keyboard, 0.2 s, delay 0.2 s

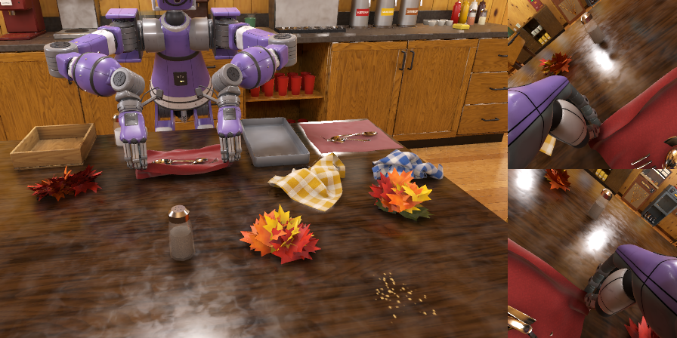R -303 454 965, 0 100 -1, 23 -1 -97, 0, tips 16 46 121, 21 58 125, 5 56 124, -12 54 121. L -77 455 1006, 1 100 -1, -13 1 99, 0, tips 15 -47 121, 21 -55 124, 4 -56 124, -13 -53 122. Base. Camera 1258, 0 44 90, 100 0 0

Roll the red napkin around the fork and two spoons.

R> a3 r6 w12 L> a3 r6 w12
